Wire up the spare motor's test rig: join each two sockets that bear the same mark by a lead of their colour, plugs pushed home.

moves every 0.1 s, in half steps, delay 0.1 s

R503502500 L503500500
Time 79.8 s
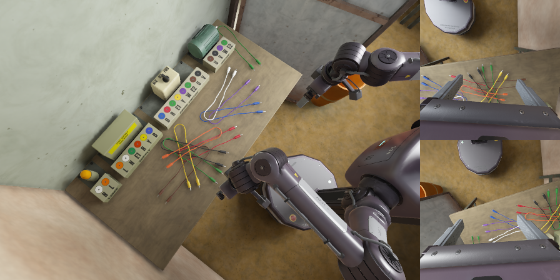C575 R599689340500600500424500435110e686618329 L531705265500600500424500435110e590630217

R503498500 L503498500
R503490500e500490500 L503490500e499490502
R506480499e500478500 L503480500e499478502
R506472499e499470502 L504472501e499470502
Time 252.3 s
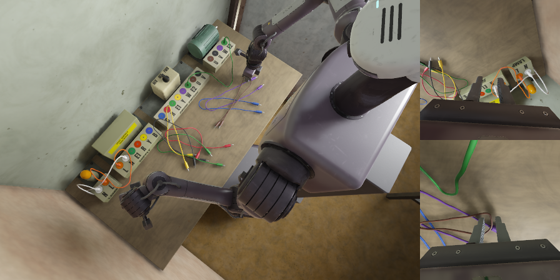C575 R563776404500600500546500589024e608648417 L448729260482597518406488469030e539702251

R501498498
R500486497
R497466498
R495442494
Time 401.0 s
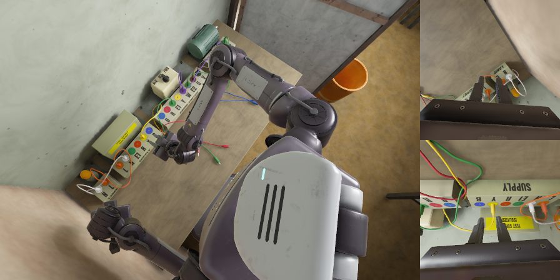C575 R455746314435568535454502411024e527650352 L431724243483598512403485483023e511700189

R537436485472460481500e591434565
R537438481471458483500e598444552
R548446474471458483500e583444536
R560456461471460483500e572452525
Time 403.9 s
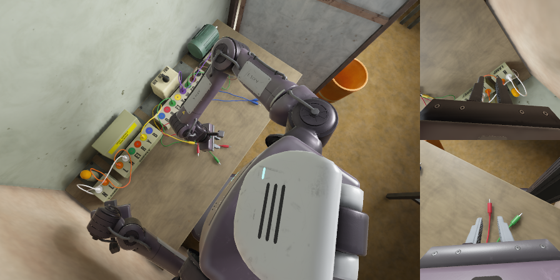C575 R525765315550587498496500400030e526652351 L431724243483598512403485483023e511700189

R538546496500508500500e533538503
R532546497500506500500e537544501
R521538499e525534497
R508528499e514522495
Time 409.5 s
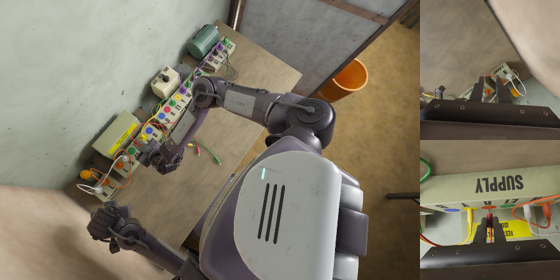C575 R432760313431550551441501419012e511664328 L431724243483598512403485483023e511700189

R504518498
R504518498
R507520498
R507522498
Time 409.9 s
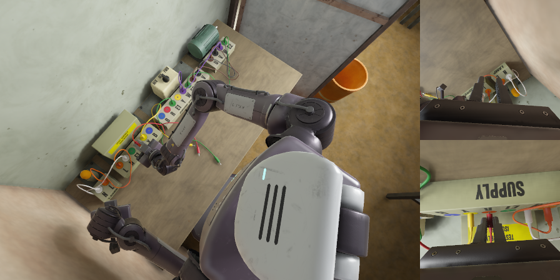C575 R432762313430549552441500420012e510666326 L431724243483598512403485483023e511700189

R507524498
hold
hold
R504512498
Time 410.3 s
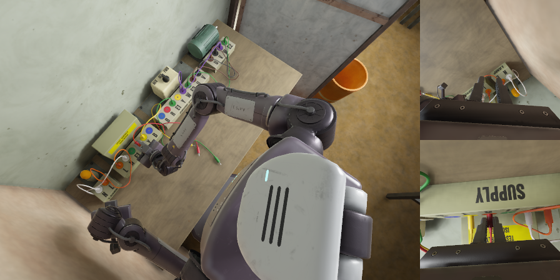C575 R432762313429548552440500420012e510666325 L431724243483598512403485483023e511700189

R503504500
R503500500
R503498500
hold
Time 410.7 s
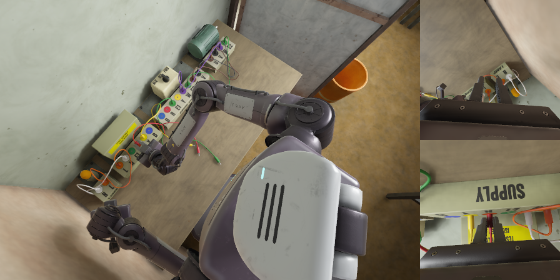C575 R432762313430550551441500419012e511666326 L430725243483598512403485483023e511700189

hold
R503498500500500500512
hold
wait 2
R503500500
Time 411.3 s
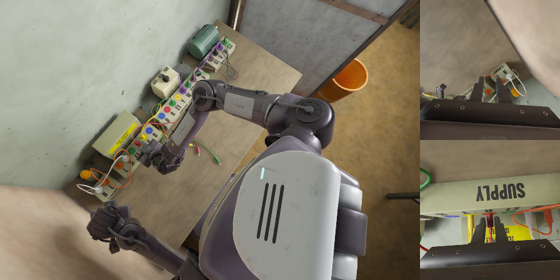C575 R432762313430551551441500419024e511665327 L431724243483598512403485483023e511700189

hold
R505496496
R516488489
R535476481497500498500e503480525
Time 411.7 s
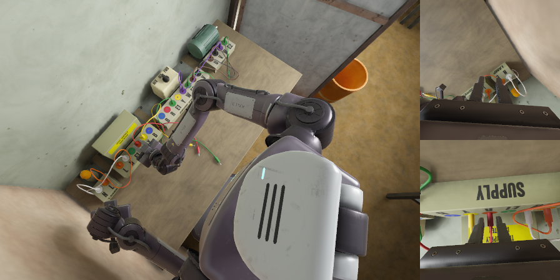C575 R433761313431551551441501419024e511665328 L430724243483598512403485483023e511700189

R554466476492502494500
R574464479484500488500
R593468490475498481500
R600472504469496479500e582468590
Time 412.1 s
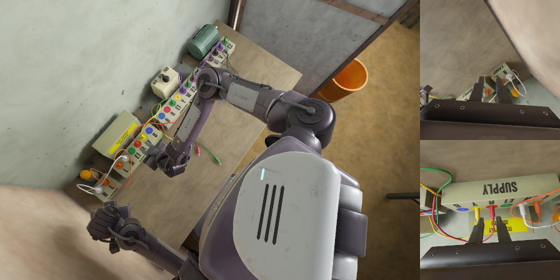C575 R447754308435560546441497419024e520659342 L430725243483598512403485483023e511700189

R601480512465492476500e591460585
R601486512465490470500e598462572
R598490507465490466500
R594494499468488463500
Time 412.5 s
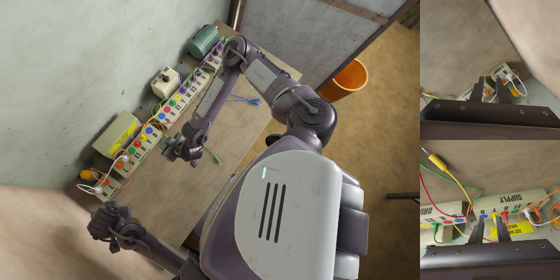C575 R469749310447582524444488418024e540651358 L431724243483598512403485483023e511700189

R590500491469488459500e555478524
R587506488468494456506e525476514
R583514488468502453500
R580522488468512453500
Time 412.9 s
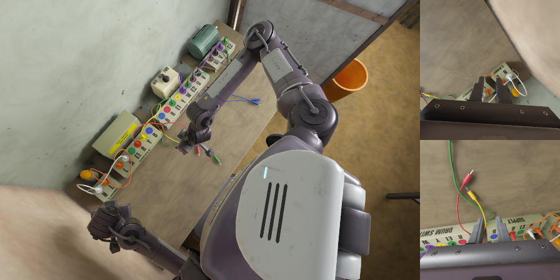C575 R488749309474597499446485417024e549648362 L431724243483598512403485483023e511700189

R577530491472520454500
R573532493474524455500
R570534493475524453500
R566534495477520457500
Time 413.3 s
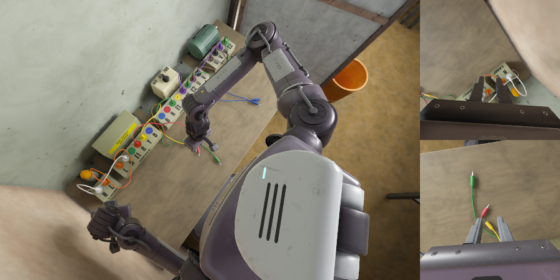C575 R504755307507598480429490430030e549651361 L431724243483598512403485483023e511700189

R559534495478512463500
R549532495481506473500e483516489
R532526497486502482500e484514491
R517518498491500488500e488510493
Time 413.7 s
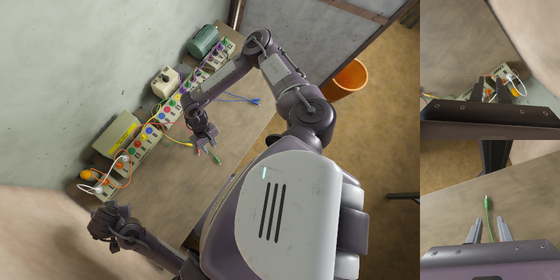C575 R516761306529589464422499437030e547655359 L431724243483598512403485483023e511700189

hold
hold
R501500498
hold
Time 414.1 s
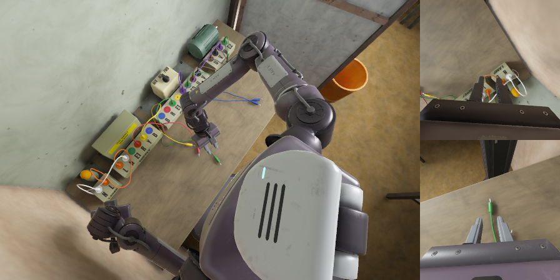C575 R517763306532587461422500437030e546656358 L431724243483598512403485483023e511700189

hold
hold
R498502499
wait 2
R501500498
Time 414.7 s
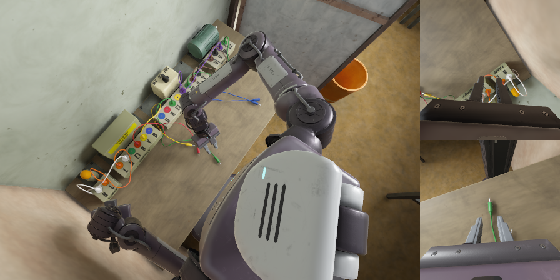C575 R517763306532587461422500437030e545656358 L431724243483598512403485483023e511700189

hold
R502502497
R507510490
R512518484
R517530475500502500500
R523540467
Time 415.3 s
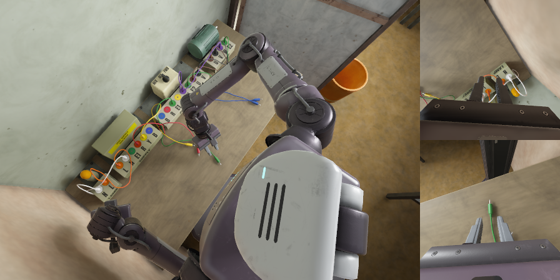C575 R518765304532587461422500437030e546658357 L431724243483598512403485483023e511700189

R523544470
R517546478
R511538486
R505528494
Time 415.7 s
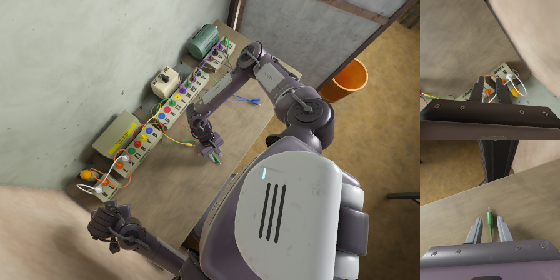C575 R522775298532586461422500438030e545664354 L431724243483598512403485483023e511700189

hold
R501504498
R501502498502502501470
hold
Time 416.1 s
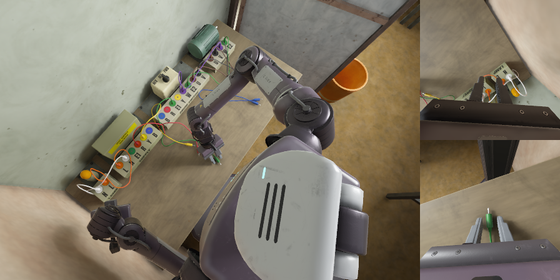C575 R523777298531587461422500438030e545665353 L431724243483598512403485483023e511700189

R501502498500500500500
hold
hold
hold
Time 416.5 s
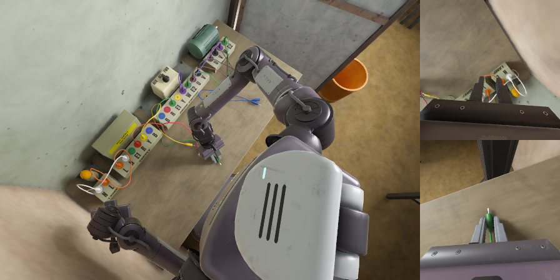C575 R523777298531587461421500438012e545665353 L431724243483598512403485483023e511700189

hold
hold
R500486500
R497466500502500504500
R483448502507498510500e513464523
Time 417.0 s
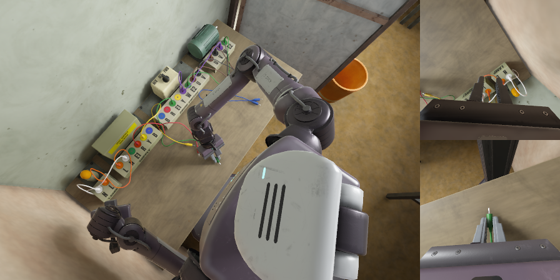C575 R522774298530587462422500438012e547663355 L431724243483598512403485483023e511700189

R466438509511496518500e509456524
R441452521518490529500
R420470529522484540500
R410476532523482545500
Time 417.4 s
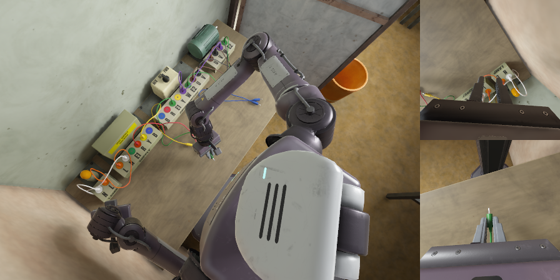C575 R510763302512596475427491432012e548655359 L431724243483598512403485483023e511700189

R413474529523480545500e503472512
R416468524523480545500
R418460518523480545500
R417454512524482544500
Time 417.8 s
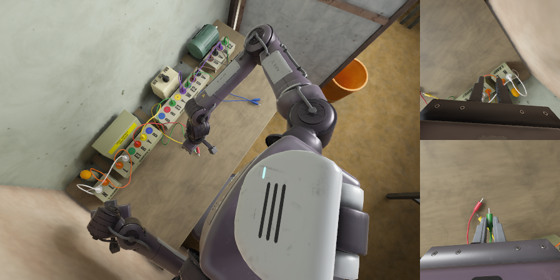C575 R490755308481598492444482419012e549651361 L431724243483598512403485483023e511700189

R416454508527486543500
R411460498531492541500e470500493
R407468487534500538500e440510479
R405480473535510534500e419532461
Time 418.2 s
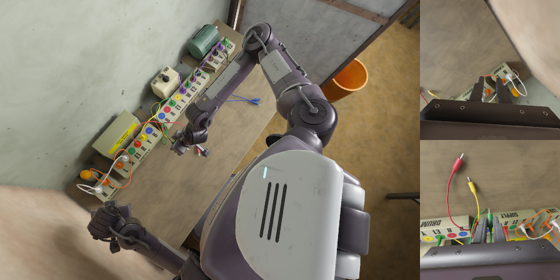C575 R470746308452587511454486412012e543651359 L431724243483598512403485483023e511700189

R407492464534518528500e409550441
R408500460532522527500
R407504464529522527500
R402512483527516528500
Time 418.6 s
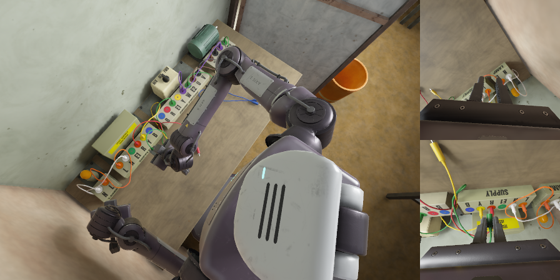C575 R449745300439569539443496418012e523662343 L431724243483598512403485483023e511700189

R397520507526508525500
R407532522521502519500e430490427
R429542527513498513500
R456540522507498508500
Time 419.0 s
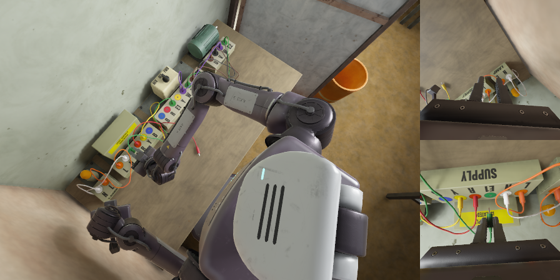C575 R429751304431552551441501420012e509662327 L430725243483598512403485483023e511700189

R482534511
R496520505
R502508501
hold
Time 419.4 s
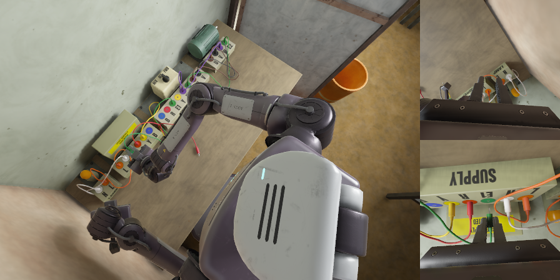C575 R426755305430551551441500419012e507664323 L431724243483598512403485483023e511700189

hold
hold
R503502500
R504504501
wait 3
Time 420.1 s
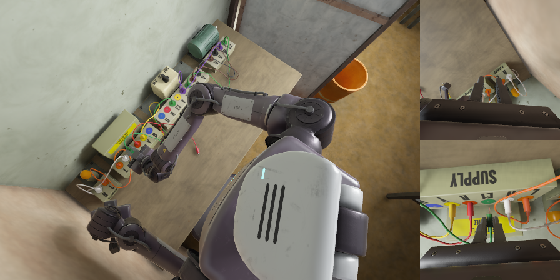C575 R426756305431551551441500419012e508664323 L431724243483598512403485483023e511700189

R504506498
R504512498
R503514500501500498500
R502512501
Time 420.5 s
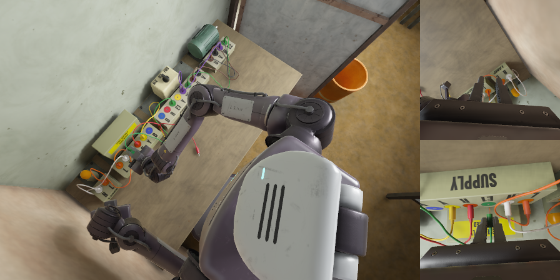C575 R426758305431551551441501419012e508665322 L431724243483598512403485483023e511700189

R503512500
R503514500
R503516500
R504518498
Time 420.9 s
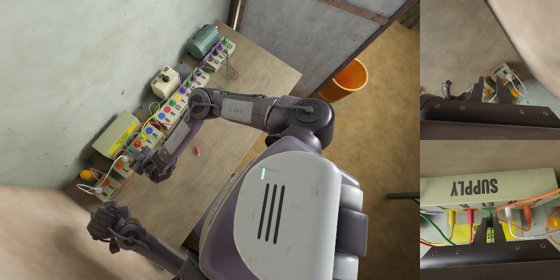C575 R426760305431551552441501419012e508667320 L431724243483598512403485483023e511700189

R504520498
R505520496e508514496
R507524498
R507528498
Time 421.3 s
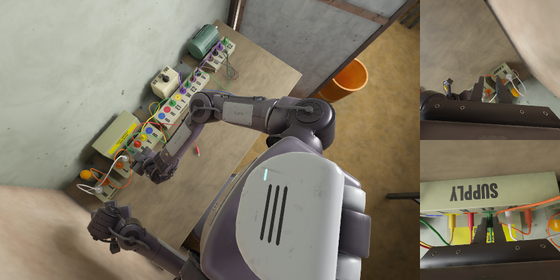C575 R426762305430549552441501420012e509669318 L431724243483598512403485483023e511700189

hold
hold
R504512498
R504504498496498495500
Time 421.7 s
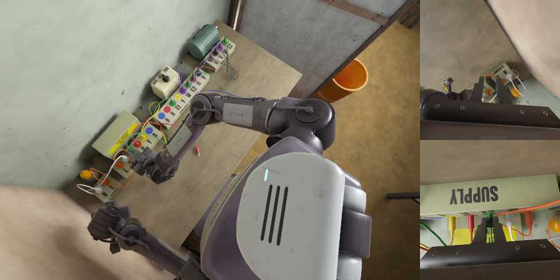C575 R426762305430549552441501420012e509669318 L431725243483598512403485483023e511700189

R503500500
R503498500
R503496500
hold
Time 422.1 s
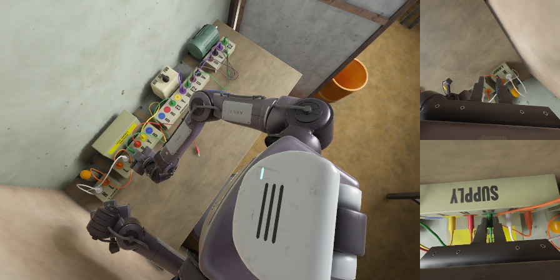C575 R426762305431551551441501419012e509668319 L430724243483598512403485483023e511700189

hold
R503496500502500501512
hold
hold
hold
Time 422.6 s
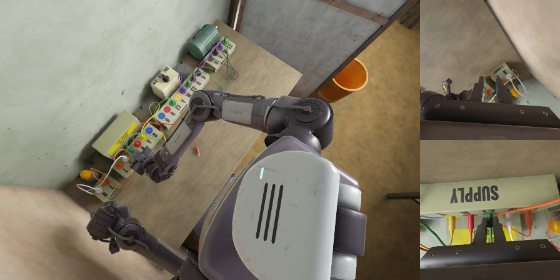C575 R426762305431551551441501419021e509668320 L430724243483598512403485483023e511700189

hold
hold
R508498496
R517488488498500499500
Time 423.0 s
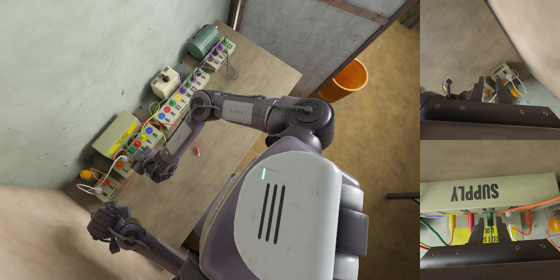C575 R427761305431551551441501419024e509668320 L430724243483598512403485483023e511700189

R533476483494502498500
R556466480488502496500
R574460491484506495500
R589460515482516494500
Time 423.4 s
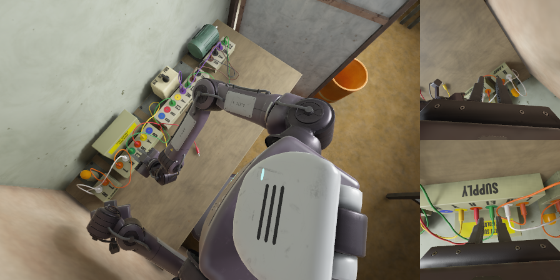C575 R438754301433557548439496421024e514665331 L430724243483598512403485483023e511700189

R598466540482522491500
R600476556484524491500
R598490562480524490500e601504565
R594508562473522487500e616506556
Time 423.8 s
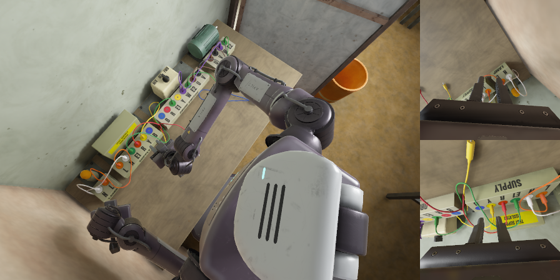C575 R459748312446569549426491433024e534665348 L431724243483598512403485483023e511700189

R589524555465516483500e628508543
R583536546459510481500e625506530
R575540537455506480500e607498519
R568542529452504481500e581490512
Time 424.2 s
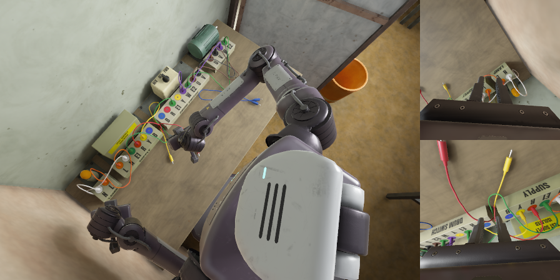C575 R477755323461587529419483444024e560666355 L431724243483598512403485483023e511700189

R561538519450506480505e553484510
R552528507450508477500e528486509
R540514493449510474506e506492505
R531502479451514472500e488496503
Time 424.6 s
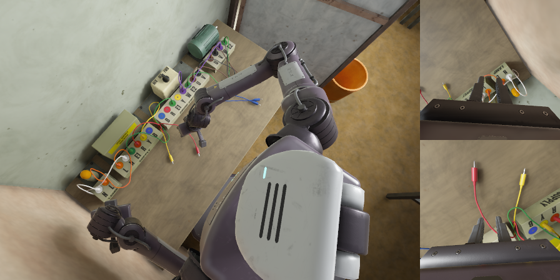C575 R489760326478597495412478457024e568663357 L431724243483598512403485483023e511700189

R523492467453516472500
R516486462456518469500
R519494472461518468500
R528512489469514469500
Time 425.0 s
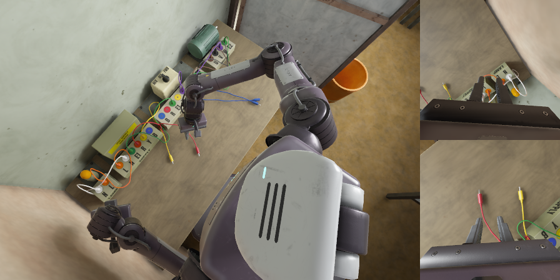C575 R494758319498593464404488476030e562665356 L431724243483598512403485483023e511700189

R531522499475510473500
R524522501483506482500
R514518501490502490500
R507510500
